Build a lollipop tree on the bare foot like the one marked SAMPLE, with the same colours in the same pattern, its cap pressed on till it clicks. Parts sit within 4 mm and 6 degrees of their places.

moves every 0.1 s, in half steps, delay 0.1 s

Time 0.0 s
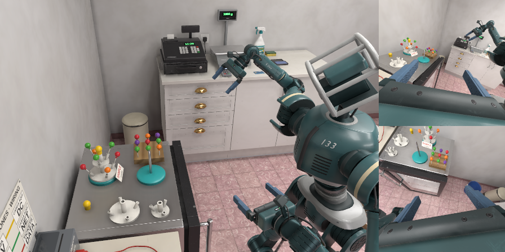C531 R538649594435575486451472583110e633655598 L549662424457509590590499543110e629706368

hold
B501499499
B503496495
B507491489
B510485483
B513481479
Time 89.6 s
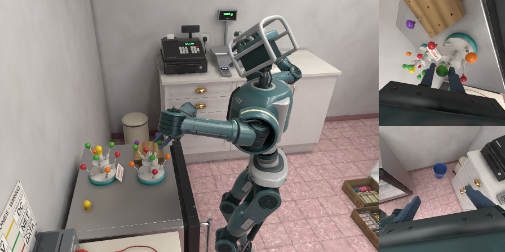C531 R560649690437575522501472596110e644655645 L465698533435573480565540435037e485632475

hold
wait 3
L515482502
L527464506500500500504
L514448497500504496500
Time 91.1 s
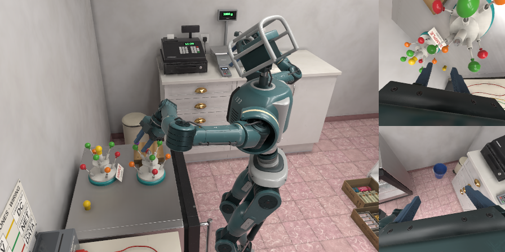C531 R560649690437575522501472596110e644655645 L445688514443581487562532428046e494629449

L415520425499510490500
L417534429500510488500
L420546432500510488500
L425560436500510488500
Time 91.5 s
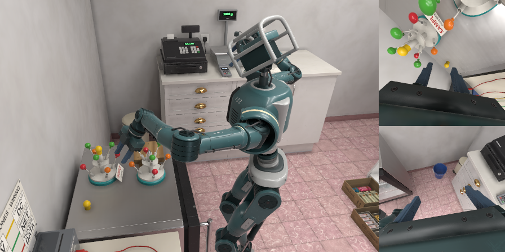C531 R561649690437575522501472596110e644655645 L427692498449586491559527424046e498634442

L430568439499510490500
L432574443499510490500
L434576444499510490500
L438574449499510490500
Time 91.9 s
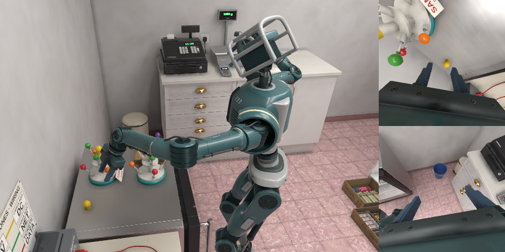C531 R561649690437575522501472596110e644655645 L412705485456590495556523420046e495641443

L446566454501508491500
L459550467500506493500
L472534480500504496500
L485518493
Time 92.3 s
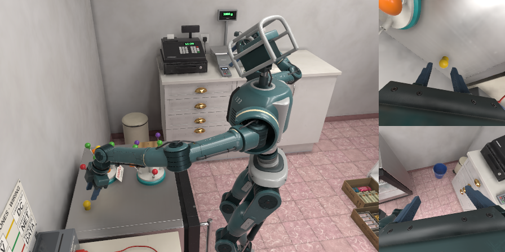C531 R560649690437575522501472596110e644655645 L401719474462593497553519417046e491650451

hold
hold
hold
hold
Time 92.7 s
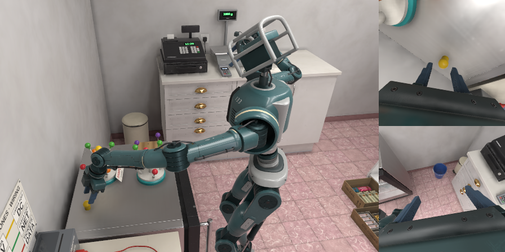C531 R560649690437575522501472596110e644655645 L399721473463593498552519417046e490652453

L495514497498500499500
L490528494
L486540496498502499500
L486540496
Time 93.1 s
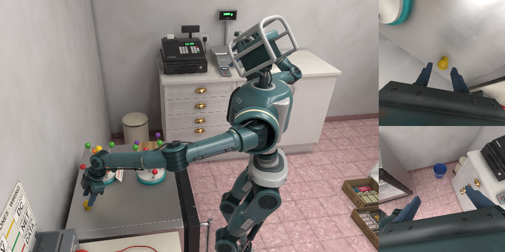C531 R560649690437575522501472596110e644655645 L398725473463593497552518417046e489654455

L487536499
L488528500
L493516500
hold
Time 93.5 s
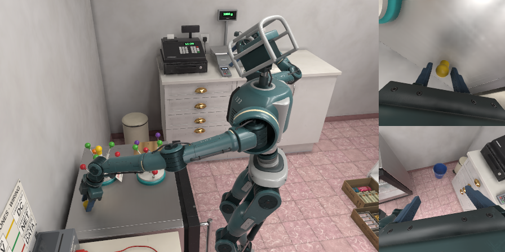C531 R560649690437575522501472596110e644655645 L395731472463593497551518416046e487660462

hold
L500498500500500500474
hold
L500500500
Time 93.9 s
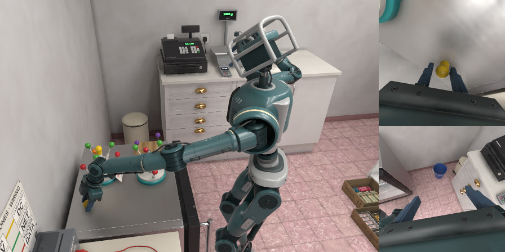C531 R560649690437575522501472596110e644655645 L395731472463593497551518416036e487661463

hold
hold
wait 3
L502482501
L507460507
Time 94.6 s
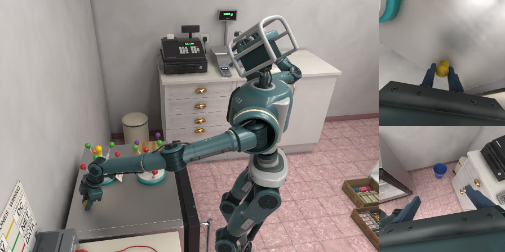C531 R560649690437575522501472596110e644655645 L395731472463593497552518416029e487660463

L523438519500504500500
L544428535500508500500
Re500498500 L556426545500510500500e524436437
L562428551500510500500e521442452
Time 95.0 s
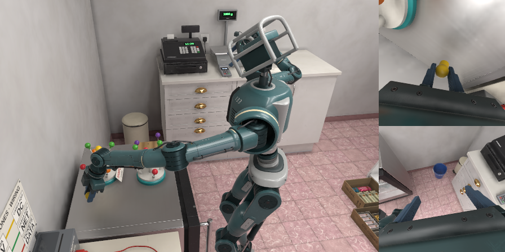C531 R560649690437575522501472596110e644655645 L400720476463593498549518415029e490652454

L566430553501510498500e524450458
L566432553501510498500
L566432553501510498500
L566436556501510498500
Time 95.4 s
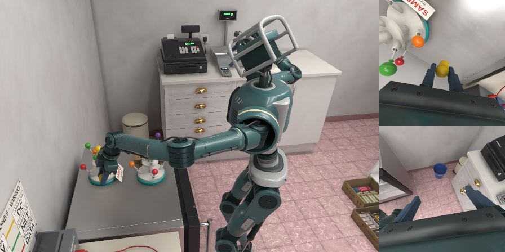C531 R560649690437575522501472596110e644655645 L413706487462593501543518412029e495641445

L571442559501510498500
L574450563501510498500
L578462564500510500500
L580470568500510500500
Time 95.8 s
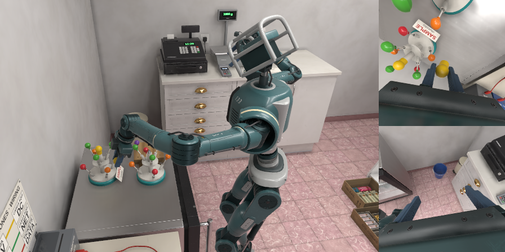C531 R560649690437575522501472596110e644655645 L427694499463593504537519409029e498635441

L582478569501510498500e500474512
L582482569499512497500e495474518
L576488563499510497500
L567490555500508500500
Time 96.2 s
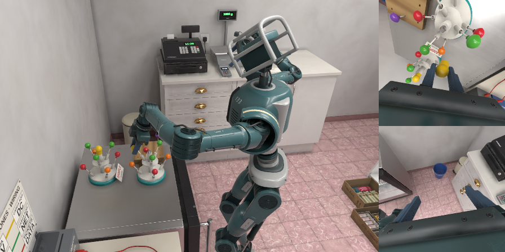C531 R561649690437575522501472596110e644655645 L444689513463593506530518406029e498630443

L550492541500506500500
L534494529501504498500
L516498515501502498500
L506500506
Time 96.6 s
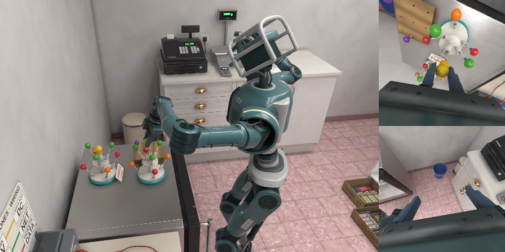C531 R560649690437575522501472596110e644655645 L455687522464593508526518405029e496628446

hold
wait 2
L500512500
L500524500
L501532503
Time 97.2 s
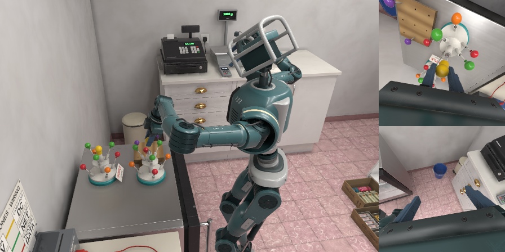C531 R560649690437575522501472596110e644655645 L456688523464593508525518405029e496628446

L501530503
L500526500
L500522500
L500520500
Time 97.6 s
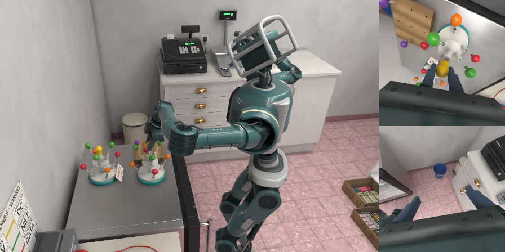C531 R560649690437575522501472596110e644655645 L456694523464593508525518405029e495631447

L500518500
L500512500
hold
hold
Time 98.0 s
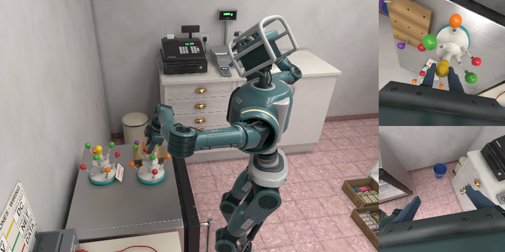C531 R560649690437575522501472596110e644655645 L456697523464593508525518405029e495633447

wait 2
L500504500
L500510500
L500516500
L500520500
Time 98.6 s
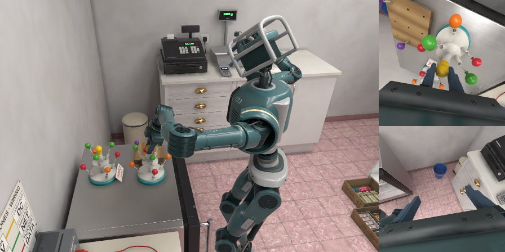C531 R561649690437575522501472596110e644655645 L456698523464593508525518405029e495633447

hold
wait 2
L500512500
L500506500
L500500500
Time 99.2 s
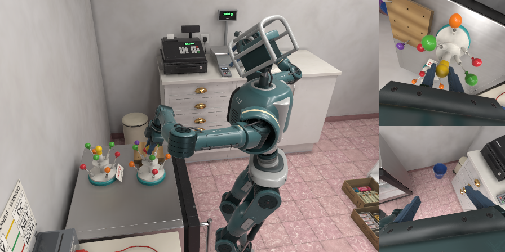C531 R561649690437575522501472596110e644655645 L456698523464593508525518405029e494633447

L500494500
hold
hold
hold
L500496500
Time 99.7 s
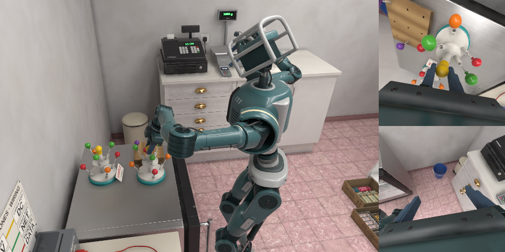C531 R560649690437575522501472596110e644655645 L456698523464593508525518405029e495633447

L500498500500500500514
L500500500
hold
hold
hold
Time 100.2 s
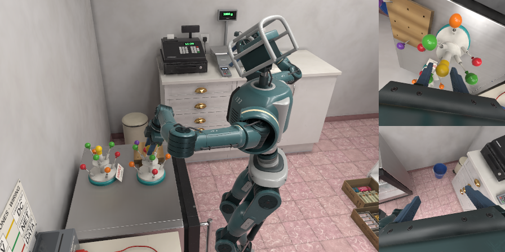C531 R560649690437575522501472596110e644655645 L456698523464593508525518405043e494633447

hold
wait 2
L500476500e505484496
L502452497e509472496
L504432479501500498500
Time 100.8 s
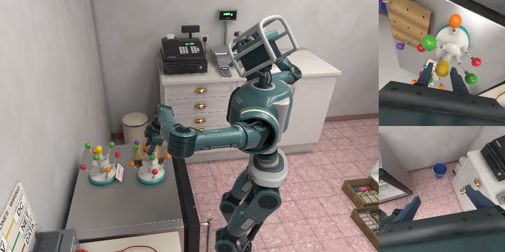C531 R560649690437575522501472596110e644655645 L456696523464593508525518405043e495632447

L507430455502500497527
L508440424503498495500
L513456402503498492500
L516466396503498492500
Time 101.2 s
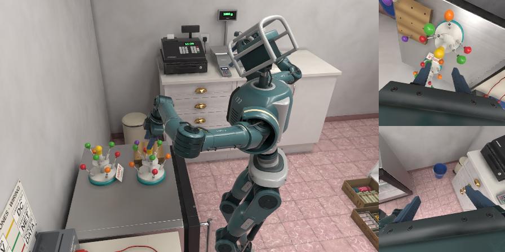C531 R560649690437575522501472596110e644655645 L457683514466594509526519405056e501628439

L515472405503498492500
L510478428502498494500
L507484452
L503492476
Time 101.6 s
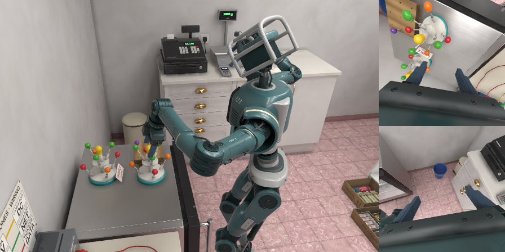C531 R561649690437575522501472596110e644655645 L460677495471595511528520406070e514632425

hold
L498502499501500498500
hold
L500500500
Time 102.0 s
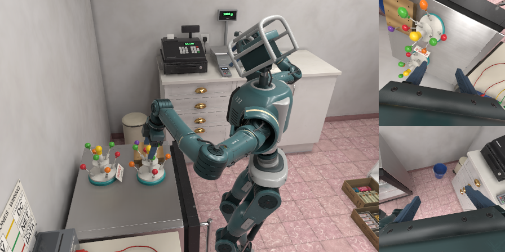C531 R560649690437575522501472596110e644655645 L461676492471595511528520406070e516633423

hold
hold
hold
hold
